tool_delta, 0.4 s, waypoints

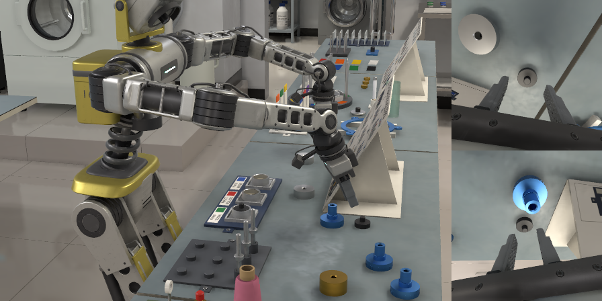R 281 673 1606, 36 93 4, -11 0 99, 34. L 282 696 2151, 0 100 0, 7 0 100, 60. Base. Camera 1567, -1 32 95, 100 2 0

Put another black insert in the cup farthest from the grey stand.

R484493527499495497500 L500500500 B500500500
